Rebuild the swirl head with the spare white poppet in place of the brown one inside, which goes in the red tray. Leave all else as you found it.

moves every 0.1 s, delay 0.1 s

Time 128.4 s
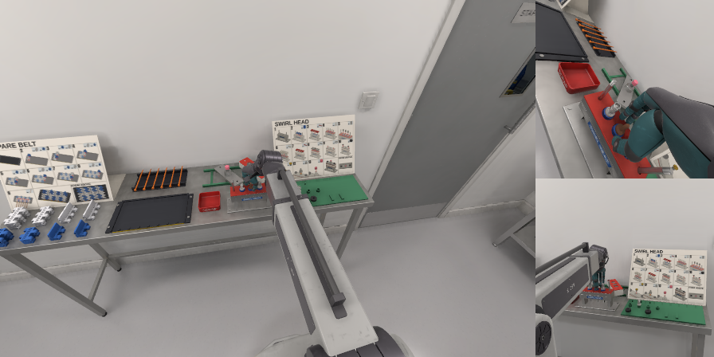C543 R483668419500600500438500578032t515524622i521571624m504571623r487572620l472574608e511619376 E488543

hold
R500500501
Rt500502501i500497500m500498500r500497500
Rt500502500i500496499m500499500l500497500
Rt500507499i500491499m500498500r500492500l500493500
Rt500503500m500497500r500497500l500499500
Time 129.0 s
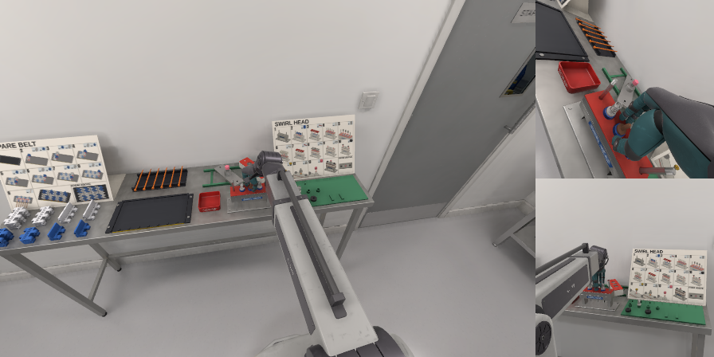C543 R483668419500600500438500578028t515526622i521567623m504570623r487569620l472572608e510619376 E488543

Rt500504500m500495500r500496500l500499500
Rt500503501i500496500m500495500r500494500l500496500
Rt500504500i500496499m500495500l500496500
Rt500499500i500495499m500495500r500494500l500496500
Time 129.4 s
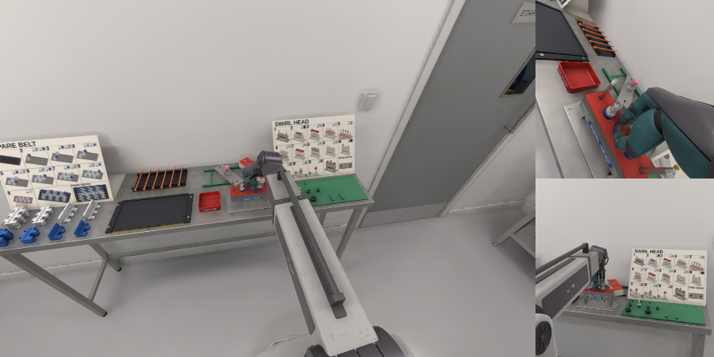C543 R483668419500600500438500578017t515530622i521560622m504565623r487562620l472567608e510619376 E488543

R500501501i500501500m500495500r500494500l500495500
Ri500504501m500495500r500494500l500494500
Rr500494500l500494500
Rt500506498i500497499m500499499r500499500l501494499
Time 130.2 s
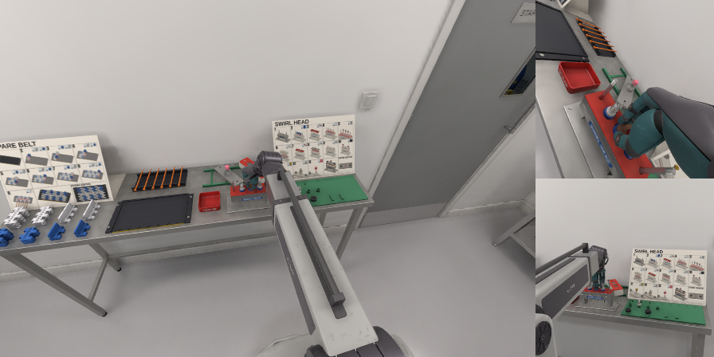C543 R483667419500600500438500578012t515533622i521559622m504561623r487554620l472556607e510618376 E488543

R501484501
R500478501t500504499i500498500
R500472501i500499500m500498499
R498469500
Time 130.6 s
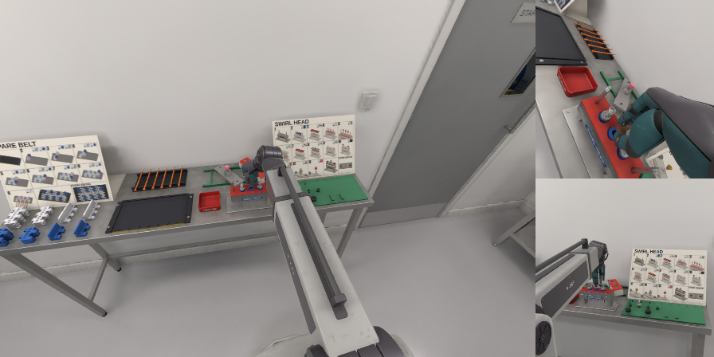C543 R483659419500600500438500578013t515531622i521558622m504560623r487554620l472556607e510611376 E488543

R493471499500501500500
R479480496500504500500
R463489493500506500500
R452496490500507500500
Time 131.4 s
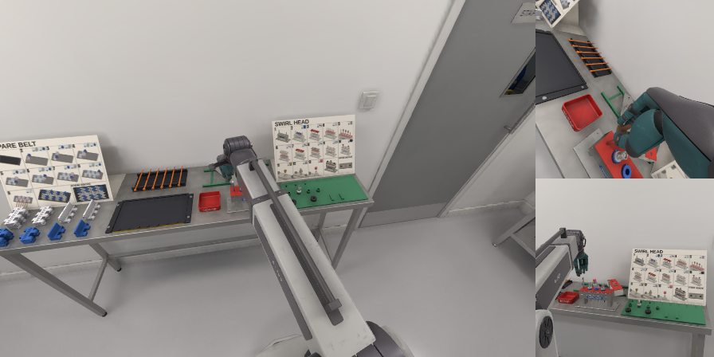C543 R455650413500600500450500587012t515532622i521558622m504560623r487553620l472555607e482605369 E488543

R458533504500508501500t500508498i500496499
R464538509500508500500
R469539510500507500500
R478536508500506501500
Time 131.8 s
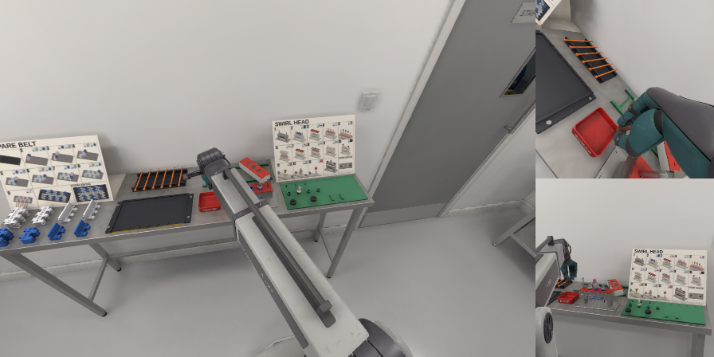C543 R438664415500600499461501592012t515532622i521558622m504559623r487552620l472554607e465617371 E488543

R487531505
R495525502
R499521501501501500500i500498499
R501513500t500506498
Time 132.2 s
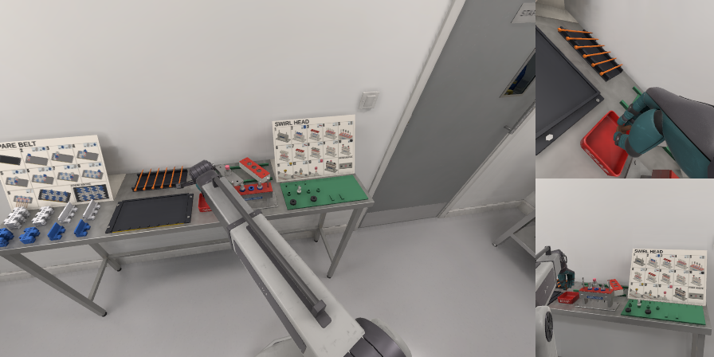C543 R433676416500600500465500594012t515532622i521558622m504559623r487552620l472554607e461627372 E488543

R501504501500500500500
R501500501
hold
hold
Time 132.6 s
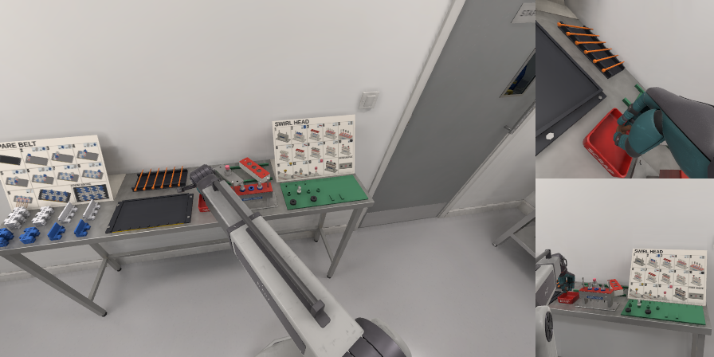C543 R433679417500600500465500594012t515531622i521558622m504559623r487552620l472554607e461628372 E488543

hold
R502499500
hold
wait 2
R500508502
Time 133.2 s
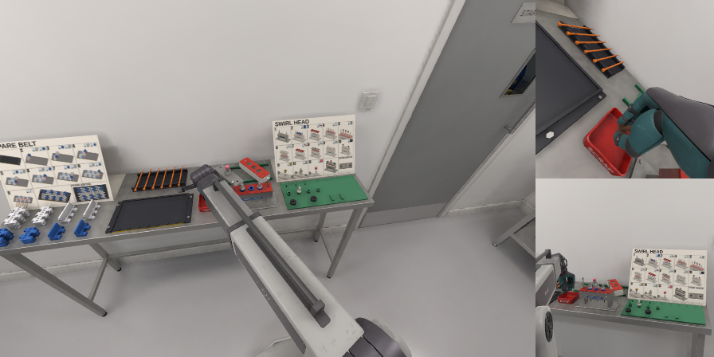C543 R433678416500600500465500594012t515531622i521558622m504559623r487552620l472554607e462628371 E488543

R500517502
R500522502
R500520501
R501515501
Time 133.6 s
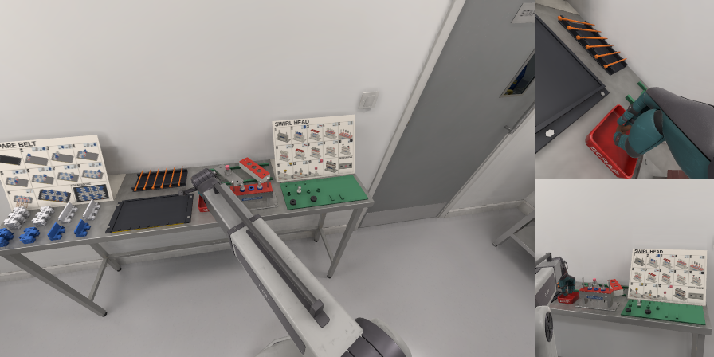C543 R433685417500600500465500594012t515531622i521558622m504559623r487552620l472554607e461634372 E488543

R501511501
hold
hold
R501501500t501508498m500496498
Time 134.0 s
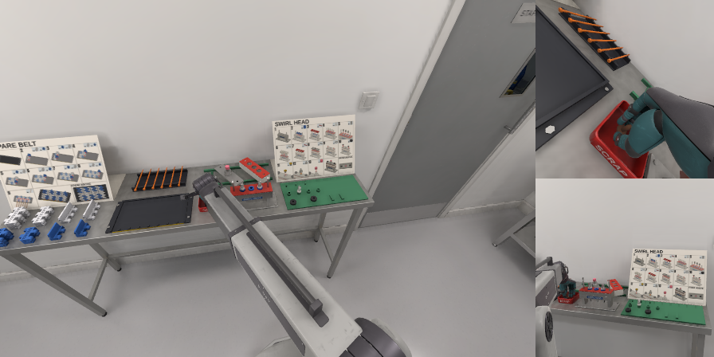C543 R433689417500600500465500594012t515531622i521558622m504559623r487552620l472554607e461637372 E488543

Rm500495498
Rt501507498m500496498
Rt500502500i500499500m500499500
Rt500499500i500501500m500501500
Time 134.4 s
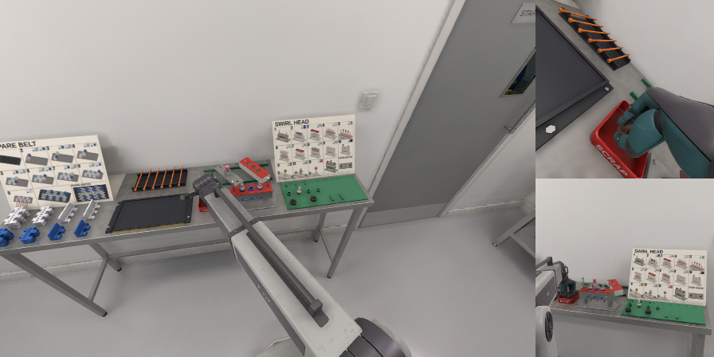C543 R433689417500600500465500594012t516531622i521558622m504559623r487552620l472554607e461637372 E488543

Rr500501500l500501500
Rt500499500i500501500m500501500r500502500l500502500
Rt500499500i500501500m500501500r500502500
Rt500497500i500503501m501504500r500504500l500504500
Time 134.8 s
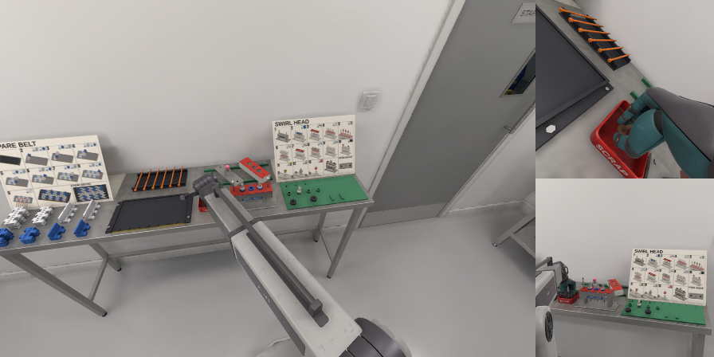C543 R433689417500600500465500594015t515530622i522559622m504560623r487554620l472556607e461637372 E488543

Rt500494500i500508501m501508500r500508500l500510501
Rt500496500i500508501r500508500l499512501
Rt500499499r500509499l500510500
Rt500502500r500508500
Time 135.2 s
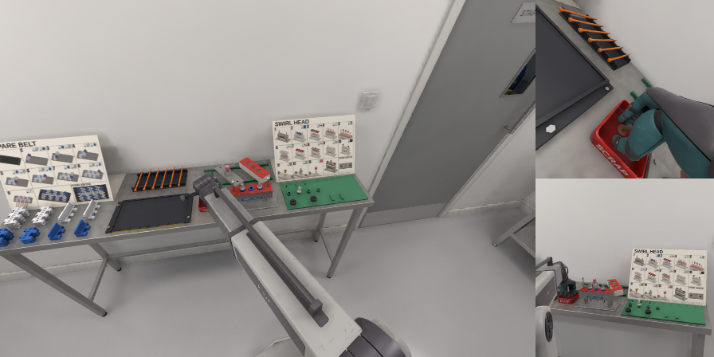C543 R433689417500600500465500594028t515525622i522567623m504568623r487562620l471566608e461637372 E488543

hold
R500498501r500503500l501501500
R500490501t500498500i499503500m500503500r500504500l501504500
R501480501i499503500
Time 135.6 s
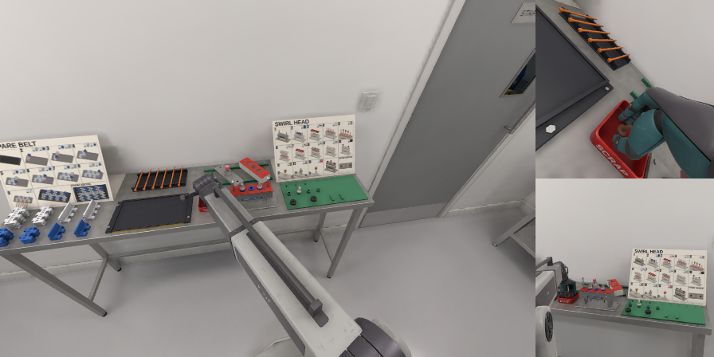C543 R433688417500600500465500594027t515527622i522568623m504569623r487569620l472570608e461636372 E488543

R503468500
R507460498
R515453494500501500500
R525451490
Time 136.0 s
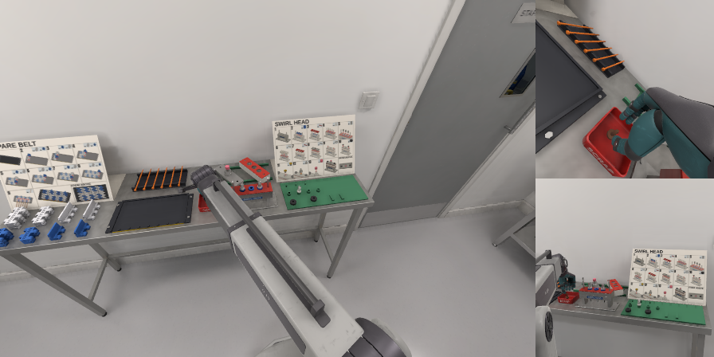C543 R434674416500600500465500594032t515524622i521571624m504572623r487572620l473573608e464622370 E488543

R533450487500502500500
R539452486
R547459491499502500500
R555470498499503499500
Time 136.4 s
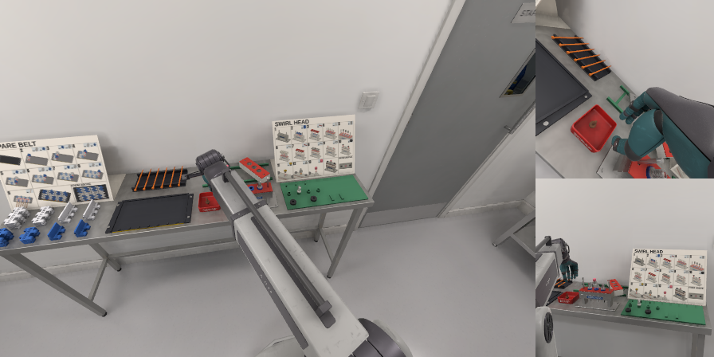C543 R448654411499600501467499595032t515524622i521571624m504572623r487572620l473573608e478606364 E488543

R561483507499503499500
R564494513500503499500
R566500515500503500500
R566501515500503500500
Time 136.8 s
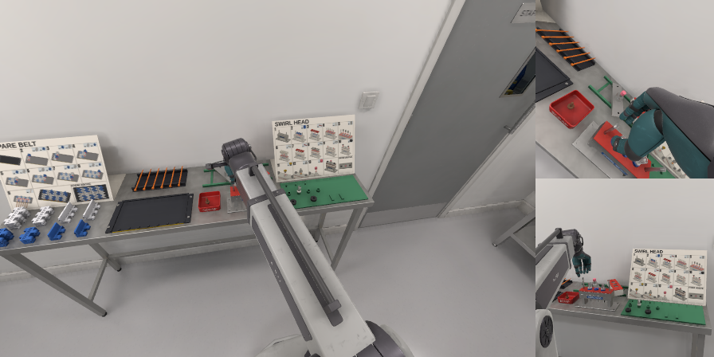C543 R473648414500600500471500596032t515524622i521571624m504572623r487572620l473573608e498603366 E488543

R565500516
R565501516500502499500
R565504516500503499500
R563509517500504499500
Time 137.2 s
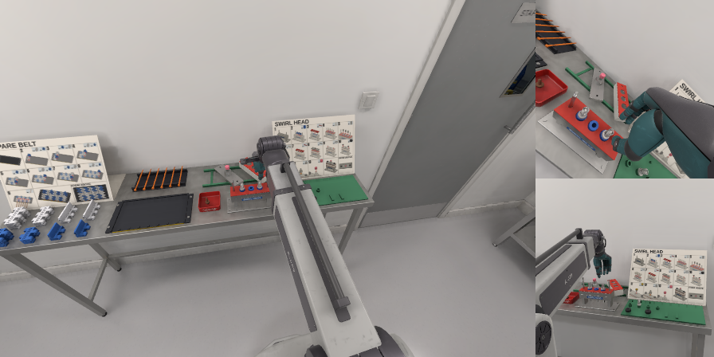C543 R500648420499600500474500597032t515524622i521571624m504572623r487572620l473573608e519604371 E488543

R560518518500503499500
R556526518500503499500
R552534518500503500500
R547539518500503500500
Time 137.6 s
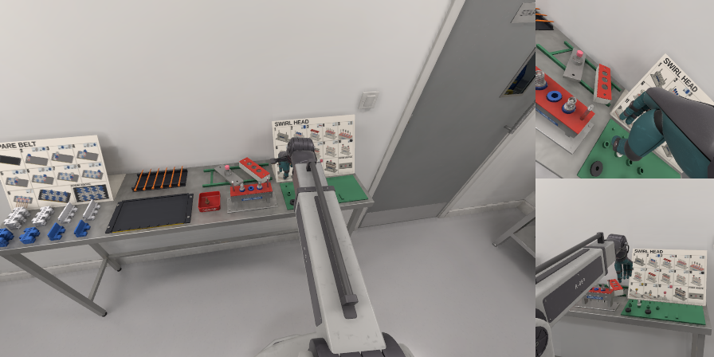C543 R524657427499600500478500598032t515524622i521571624m504572623r487572620l473573608e537612377 E488543

R537541515500503499500
R526538511
R514532506500502499500
R506524503
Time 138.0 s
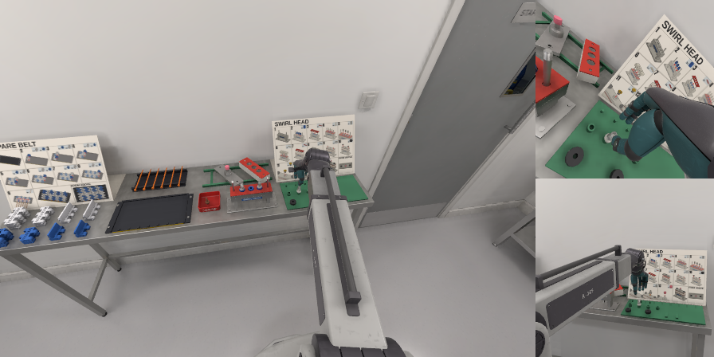C544 R538673433499600500481500598032t515524622i521571624m504572623r487572620l473573608e546624382 E488543

R502514501
hold
hold
hold
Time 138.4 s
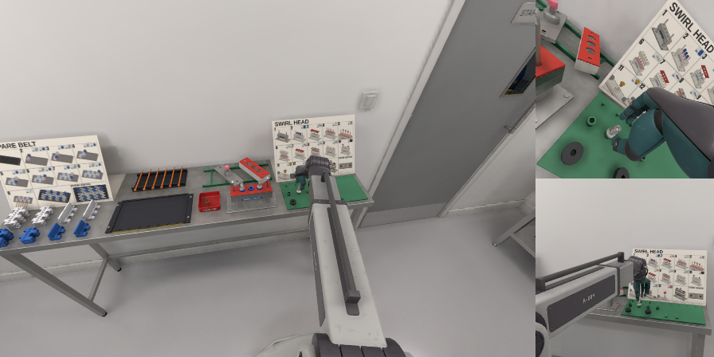C543 R538678433500600500482500598032t515524622i521571624m504572623r487572620l473573608e546627382 E488543

hold
R499500501
hold
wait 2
R500508501
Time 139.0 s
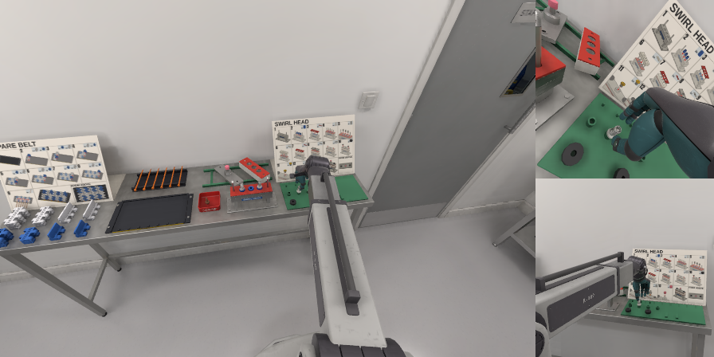C543 R538678433500600500482500598032t515524622i521571624m504572623r487572620l473573608e546627382 E488543

R499516501t500502500i500498500m500497500r500497500l500497500
R499519502
R499518501l500499500
R500515501i501502500l499500500
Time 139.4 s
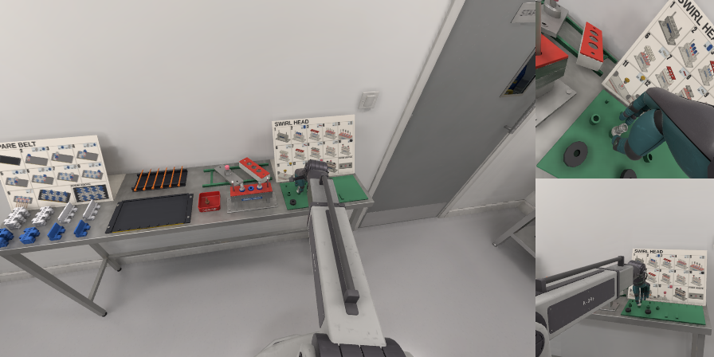C544 R538684434500600500482500598028t515526622i521569624m504569623r487569620l473571608e546633382 E488543

R500512500
hold
R500502501
Rl501500500
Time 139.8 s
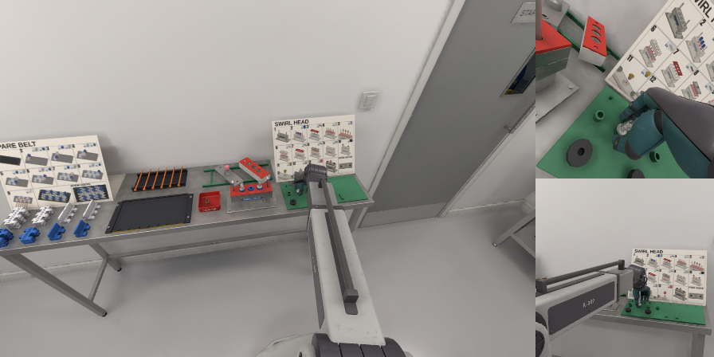C543 R538687434500600500482500598029t515526622i522571624m504569623r487569620l472571608e546635382 E488543

Rt500504500i500489499m500495500r500496500l501496500
Rt500505500i500488499m500494500r500494500l500495500
Rt500505500m500493500r500494500l500496500
Rt500505500i499495499m500494500r500494500l500496500
Rt500505500i500495499m500494500r500494500l500495500
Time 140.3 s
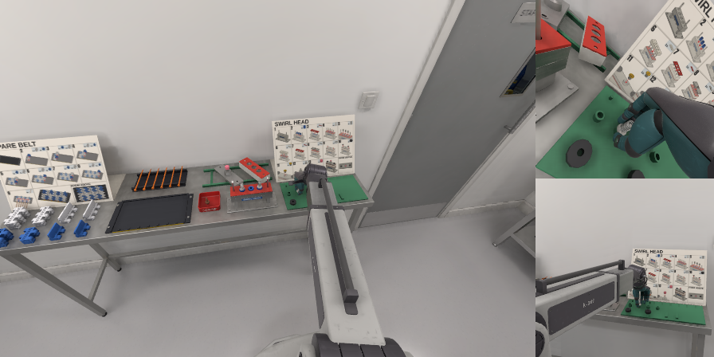C543 R538687434500600500482500598015t515531622i522560622m504562624r487563620l472566608e546635382 E488543

Rt500502499i500499500m500498499r500494500l500494500
Rt500506497i500498499m500498498r500494500l500492500
Rt500509496i499497499m500498498
R500499500
